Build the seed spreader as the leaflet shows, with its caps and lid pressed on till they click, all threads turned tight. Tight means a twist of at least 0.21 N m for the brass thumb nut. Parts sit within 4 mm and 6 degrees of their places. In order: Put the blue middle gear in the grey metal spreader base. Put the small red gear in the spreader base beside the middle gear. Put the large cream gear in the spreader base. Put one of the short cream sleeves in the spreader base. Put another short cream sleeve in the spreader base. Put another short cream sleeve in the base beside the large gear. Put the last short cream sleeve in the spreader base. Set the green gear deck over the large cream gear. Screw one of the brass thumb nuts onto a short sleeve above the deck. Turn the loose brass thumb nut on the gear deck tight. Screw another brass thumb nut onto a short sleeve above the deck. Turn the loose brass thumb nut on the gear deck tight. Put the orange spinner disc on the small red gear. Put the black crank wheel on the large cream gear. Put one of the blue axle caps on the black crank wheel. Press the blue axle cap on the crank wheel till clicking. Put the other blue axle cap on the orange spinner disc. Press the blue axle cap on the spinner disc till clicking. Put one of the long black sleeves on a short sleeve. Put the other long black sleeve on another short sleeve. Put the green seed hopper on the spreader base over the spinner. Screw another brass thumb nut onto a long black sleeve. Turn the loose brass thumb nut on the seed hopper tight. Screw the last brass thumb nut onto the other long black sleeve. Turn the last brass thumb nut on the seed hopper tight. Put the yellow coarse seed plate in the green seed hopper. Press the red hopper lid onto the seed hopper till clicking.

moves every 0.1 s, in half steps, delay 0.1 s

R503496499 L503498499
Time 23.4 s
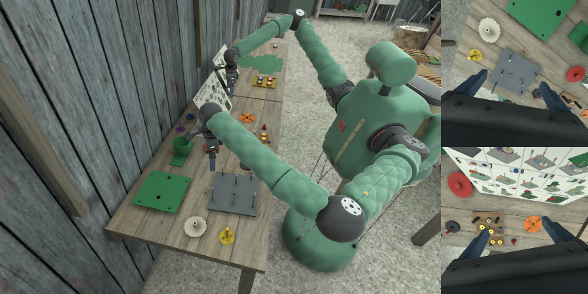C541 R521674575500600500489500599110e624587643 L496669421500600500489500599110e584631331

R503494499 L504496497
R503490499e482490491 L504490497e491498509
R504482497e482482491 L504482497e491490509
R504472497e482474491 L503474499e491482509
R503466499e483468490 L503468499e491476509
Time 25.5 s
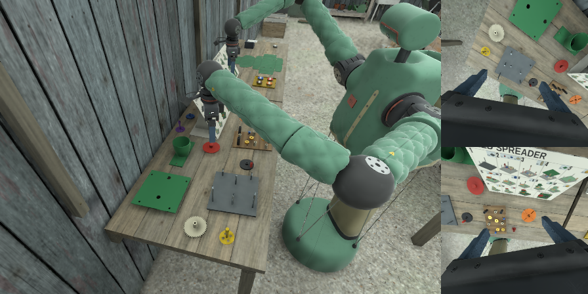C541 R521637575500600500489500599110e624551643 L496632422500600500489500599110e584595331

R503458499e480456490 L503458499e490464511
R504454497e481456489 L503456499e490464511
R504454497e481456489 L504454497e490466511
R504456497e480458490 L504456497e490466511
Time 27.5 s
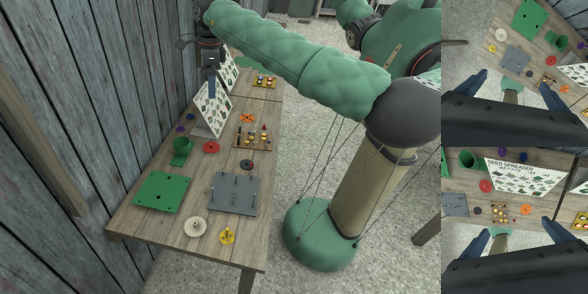C541 R521594575500600500490500599110e624507643 L496589421500600500489500599110e584551330

R503488499 Le490498511
hold
hold
hold
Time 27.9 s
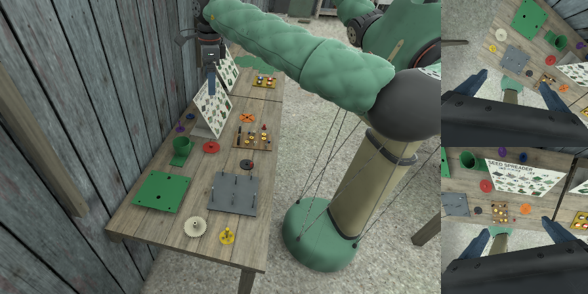C541 R521592575500600500489500599110e624504643 L496587422500600500489500599110e584549330

hold
B500500501
B502500507
B505500518
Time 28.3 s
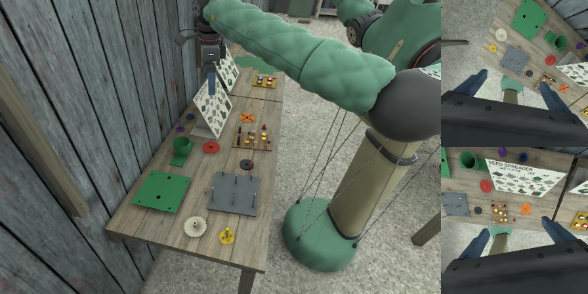C541 R520592575500600500489500599110e624504643 L497587421500600500489500599110e584549330

B508501530
B511501541
B515501553
B517502562
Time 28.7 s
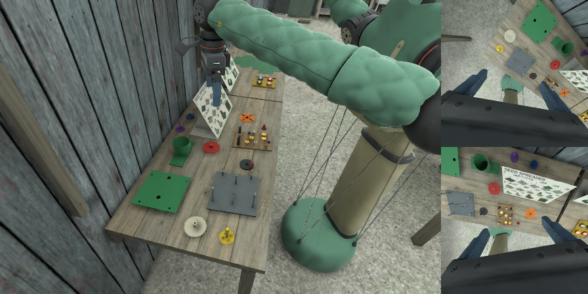C541 R508592556500600500479500598110e607504635 L500587401500600500479500598110e594549321

L504496497 B519502569
B520502573
B522503578
B522503581
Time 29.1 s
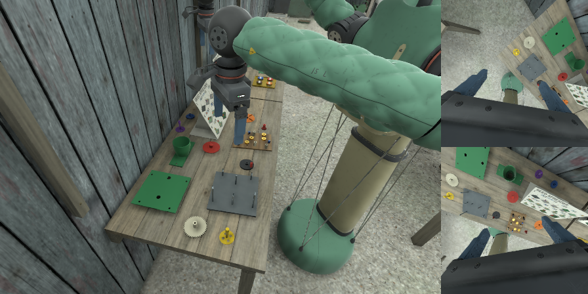C541 R488592513500600500460500592110e571504613 L511587359500600500460500591110e619549302

B522503580
B520503574
B519502570
B518502566
